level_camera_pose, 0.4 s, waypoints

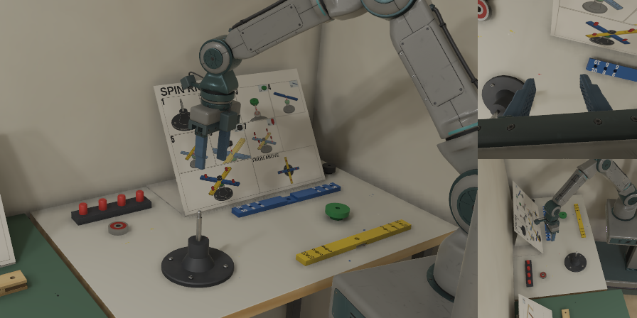R -34 486 1222, -6 100 3, 61 1 79, 60. Camera 641, 2 37 93, 100 -5 0
R492622556494600503561501579060

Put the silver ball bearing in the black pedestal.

R457636547491600504546500589060
